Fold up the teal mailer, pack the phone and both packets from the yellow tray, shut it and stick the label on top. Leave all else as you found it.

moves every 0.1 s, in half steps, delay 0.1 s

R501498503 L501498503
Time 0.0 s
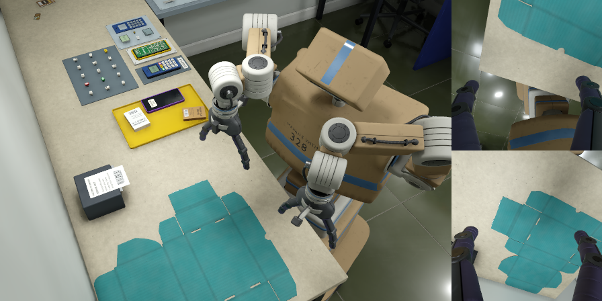C551 R501705414500600500577500437126t500426646i500574647e523651468 L553723369500600500423500564126t500575646i500426647e609655383

R501496503 L501494503
R501488503e498492499 L501486503e497490503
R503476503e497478503 L503476503e499480504
R503466503e497466507 L503468503e499470504
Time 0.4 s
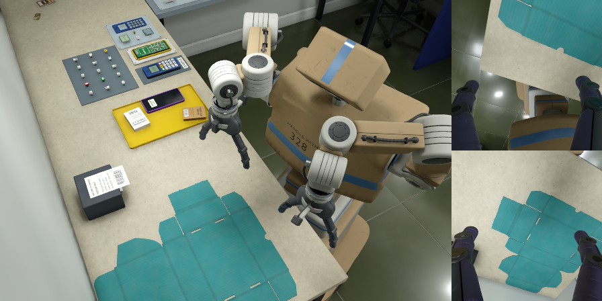C551 R501702414500600500577500437126t500426646i500574647e524649469 L553720369500600500423500564126t500575646i500426647e609653383

R503460503e496460509 L501460503e497464507
R503450503497500501500e502458505 L502450501e496458511
R504436506e506452513 L502442501e495454518
R506438507497500501500e506452513 L501448503e495456513
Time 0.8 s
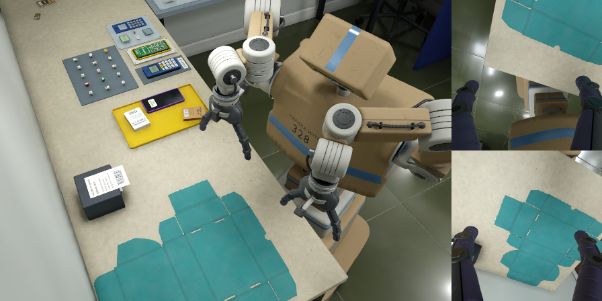C551 R502693414499600499577500436126t500426646i500574647e524642471 L553712369500600500423500564126t500575646i500426647e609646385

R505440508497500501500e507452509 L501450503e496456509
R505444508499500502500e505456504 L502454501e498458506
R506442507499500502500e506454507 L502452501e498458506
R506442507499500502500e507456505 L501452503499500502500e498458506
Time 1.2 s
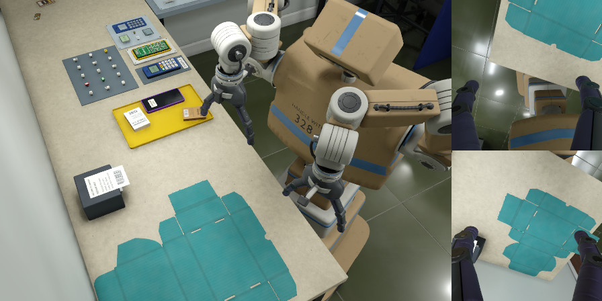C551 R503681416498600497577500436126t500426646i500574647e526631474 L553701369500600500423500564126t500575646i500426647e609636388

R505442508499500502500e507454505 L501452503e498456506
R504444506499500502500e506456502 L501454503e496458505
R504446506499500502500e504456501 L502456501e494460504
R504442506499500502500e505454504 L502450501e495456509
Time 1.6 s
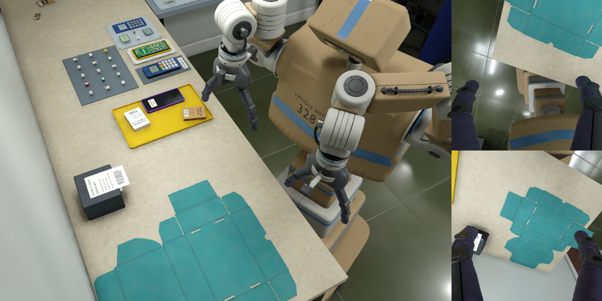C551 R504668417497600495577500436126t500426646i500574647e528618476 L553690369500600500423500564126t500575646i500426647e610624389

R504442506499500502500e505454504 L501450503e495456509
R504446506e504456501 L501454503e496458505
R504448506500500500500e502456501 L502454501500500500500e496458505
R504446506500500500500e504456501 L502452501e495458507
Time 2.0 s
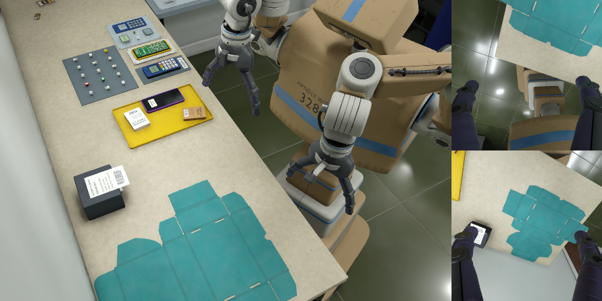C551 R504656418496600494577500437126t500426646i500574647e529607478 L553680369500600500423500564126t500575646i500426647e610613390

R504446506499500502500e504456501 L501452503e496458505
R504444506e504456500 L501452503e498456506
R504446506e502456501 L503452503e498456506
R503450503500500500500e501456498 L504454501e499456504
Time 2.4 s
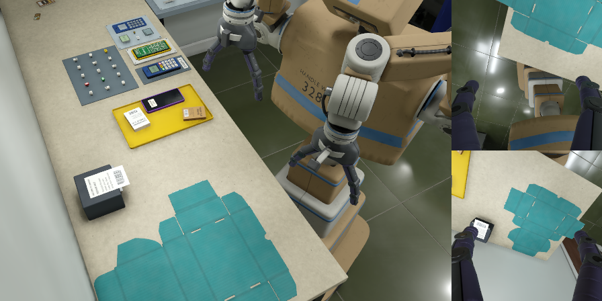C551 R505645418495600493577500437126t500426646i500574647e530597479 L553670369500600500423500564126t500575646i500426647e610603391

R503458503e500460489 L502462501e499458497
R503468503e497466492 L502472501e498466495
R503478503499500502500e497480497 L502482501e498480499
Re499492497 Le497492503
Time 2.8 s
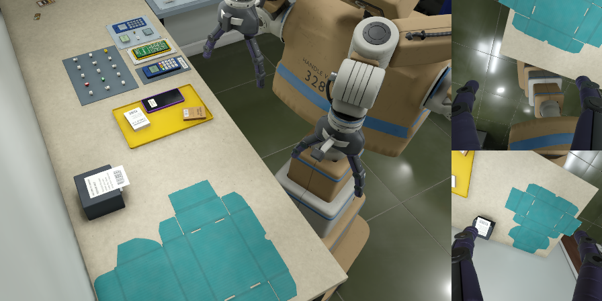C551 R505638419494600493577500437126t500426646i500574647e529589479 L553664369500600500423500564126t500575646i500426647e610596391

hold
hold
L501496503
hold
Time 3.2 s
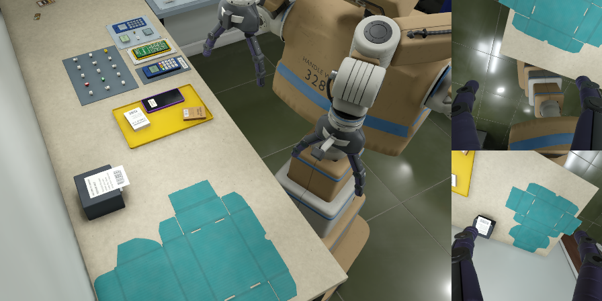C551 R505638419494600493577500437126t500426646i500574647e530589479 L553664369500600500423500564126t500575646i500426647e610596391

B500500499
B499502491
B498505477
B496508461
B495511448
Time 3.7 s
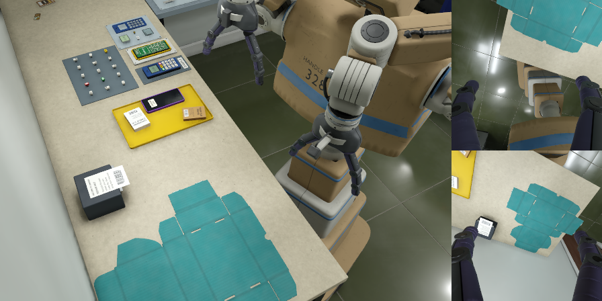C551 R504638421494600493575500434126t500426646i500574647e531589480 L551664370500600500425500566126t500575646i500426647e609596390

B494514438
R502498501 B494515432
B494515430
B494515432
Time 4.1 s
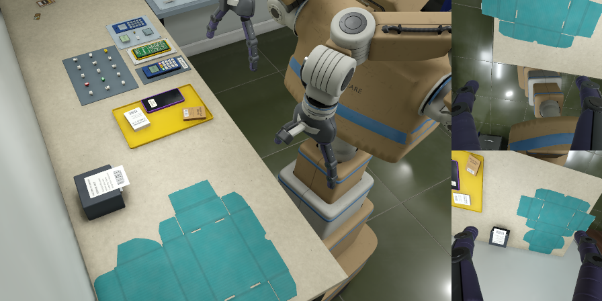C551 R504638437493600494560500420126t500426646i500574647e544589491 L539664378500600500440500580126t500575646i500426647e599596385

B495513441
B496511451
B496508465
B498504482
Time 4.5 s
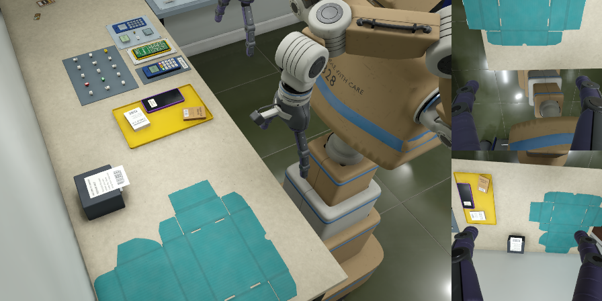C551 R506638450492600496546500411126t500426646i500574647e553589495 L531664385500600500454500589126t500575646i500426647e592596383

hold
hold
hold
hold
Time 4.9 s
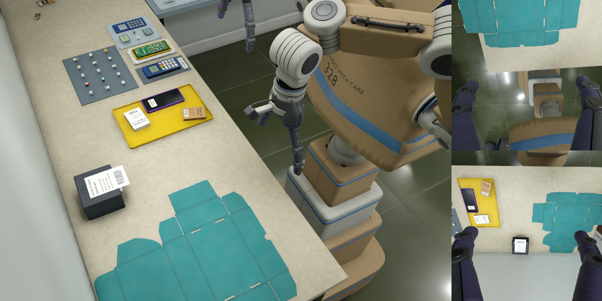C551 R506638451492600496545500411126t500426646i500574647e553589496 L530664386500600500455500589126t500575646i500426647e591596383

R504502500t500501500i500499500 L504502501500496500500t500499500i500501500
R501532485498500499500t500512500i500488500 L498522493503474499500t500488500i500512500e477520476
R496562471496500499500 L492546486508450497500t500488500
R493576463494500500500t500510499i500490499 L489558483508438495500t500490500i500511500
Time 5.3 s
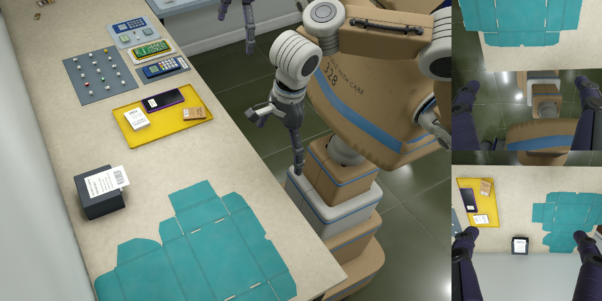C551 R506641450492600495545500411123t500430647i500570647e551590496 L530666386500600501449499586124t500570647i500430647e590597381

R495576464494498500500t500507499i500490499 L490558481508436495500t500493500i500511500
R498572465494498500500t500506500i500489500 L493556485508436495500t500494500i500511500
R500572466494500500500t500505500i500488500 L495556485508438495500t500495500i500511500
R498574465492500499500t500506500i500488500 L496556483508438497500t500494500i500511500
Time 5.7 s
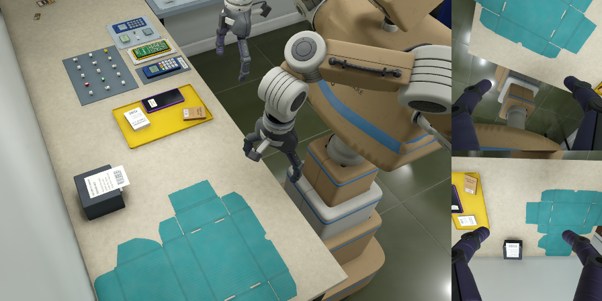C551 R504660440493599492546496411093t500443646i500553647e531596499 L527681382502600509412498548093t500557647i500447647e582608367

R497578463492498499500t500507500i500488500e449536489 L494558483508436497500t500493500i500511500
R495574464494500500500t500508500i500488500 L492556482508436495500t500492500i500511500
R496574466494500500500t500508500i500488500 L494556483510436495500t500492500i500511500
R498574467494498500500t500508500i500488500 L493556485510438497500t500492500i500512500
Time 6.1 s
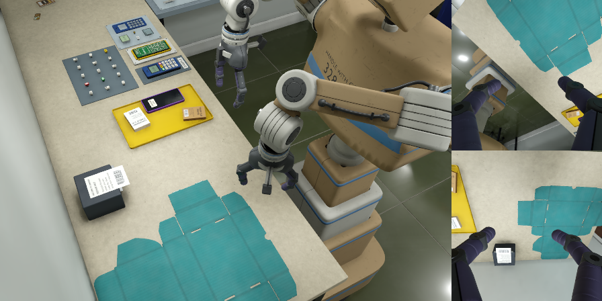C551 R503677432493599487545492411070t500452646i500538647e521604496 L525694378500599516400500503071t500548647i500460647e580618355

R496576464494498500500t500508500i500488500 L493558485508436497500t500492500i500512500
R496578464494500500500t500510500i500495500 L493558485508436495500t500493500i500506500e498548465
R496576466492500499500t500512500i500495500 L493558485508436495500t500489500i500506500
R496576464t500512500 L493558485508436497500t500488500
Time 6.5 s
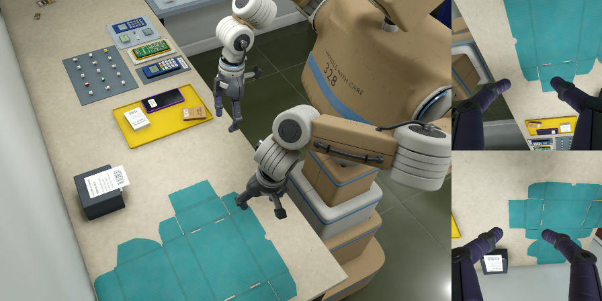C551 R502692425494598484546488412049t500462646i500527647e516611491 L523705375495598521407504463051t500539647i500471647e580626349

R495576464494498500500t500502500i500495499 L492556486508436497500t500495499i500503499
R495576464494498500500t500509498i500483495e485550466 L493556485508436497500t500494498i500512497
R496576466492500499500t500503499i500496499 L493558485508434495500t500495500i500501500
R496574466491500501500t500510498i500490497 L492556486510436495500t500494499i500507498
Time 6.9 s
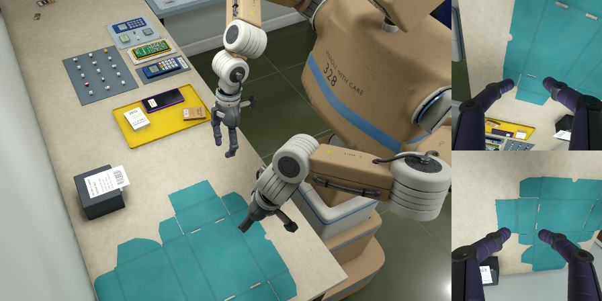C551 R500711415495598479547484413026t500474645i500516644e511625482 L520720370487597523440511421031t500528645i500480646e581640340

R496574466t500500501i500509502 L492556486508438497500t500498501i500495501
R496576466494498500500i500509502 L492556486508436497500i500496501
R494574466492500499500 L492556486508436497500
R494576466492500499500i500504501 L492558486508436495500
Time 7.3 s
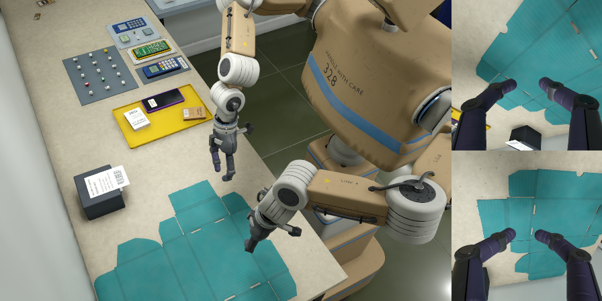C551 R499725408496597476547480414028t500476645i500521645e510635477 L518731367481596522477517404030t500525646i500478646e582648338

R494574466493498502500 L490556486508436495500
R496574466493498502500e509582469 L490554486508438497500
R495570468494500500500e515584472 L494552487508442497500e496536505
R498542482e513556482 L498532495504462500500e494522504
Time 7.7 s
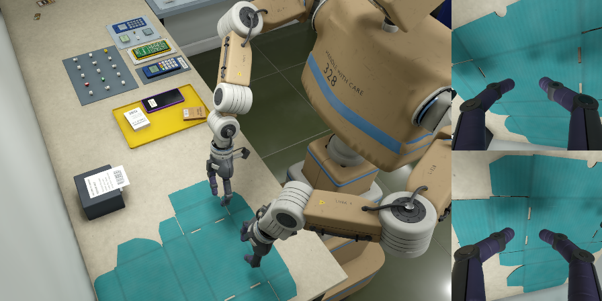C551 R498745399497596471548476415033t500475646i500524646e512655469 L516745363475595517529524407032t500525646i500476647e582661337

R501510498 Le495510502
hold
R500496504 L501496503
R499500502 L499502502500500500500
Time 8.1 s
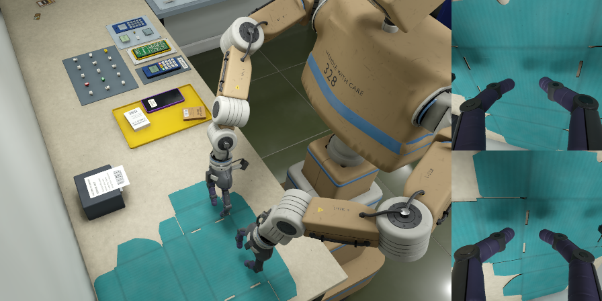C551 R498748397497595470547475416033t500475646i500524646e513657468 L515748363473595515539525412032t500525646i500476647e583662336

R494522504 L496522500
R487542506 L492542499
R492544505 L494542500
R499530504 L499528502
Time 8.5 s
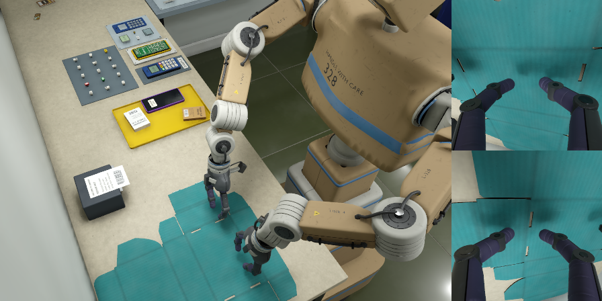C551 R495755398497595470547475416033t500475646i500524646e514663467 L514755362474595516540525412032t500525646i500476647e581666338

R503514508 L503514508t500501500
R508512514 L505512515
R513510528t500496502 L509512531t500503501
R519508541t500494503e466502538 L516510547
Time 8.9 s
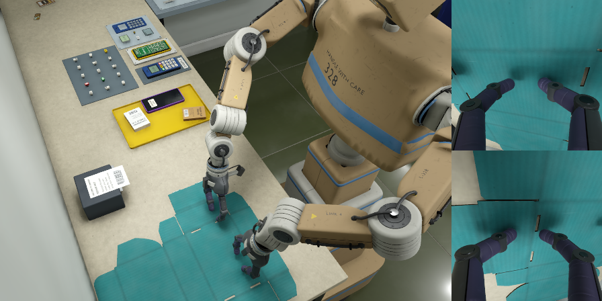C551 R495757399496595470548475416027t500481644i500524646e512663469 L514756362473595514540524412031t500523645i500476647e580667339

R521506551t500490504 L520510555t500504502
R520506555t500488504 L520510555
R516506553t500486504 L521510553t500506503
R514506552t500484504 L518510554
